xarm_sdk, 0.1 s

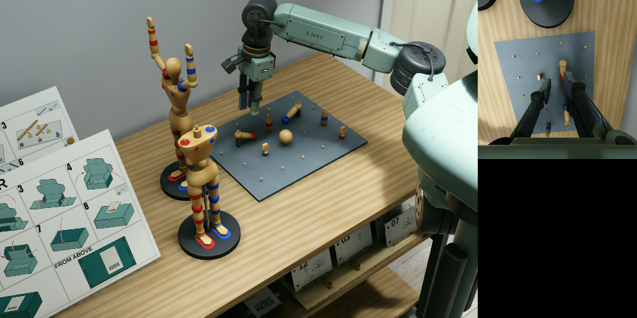R 817 3 137, 3 12 -99, 100 -10 1, 23. Base. Camera -206 700 1058, 63 -40 -66, -57 -82 -5
arm.set_servo_cartesian([816.5, 3.4, 137.4, 179.2, -7.1, 84.5])
arm.set_gripper_position(161)
base.move(0.0, 0.0, 0.0)

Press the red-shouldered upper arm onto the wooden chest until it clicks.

arm.set_servo_cartesian([833.3, -6.7, 109.0, 179.7, -6.3, 89.3])
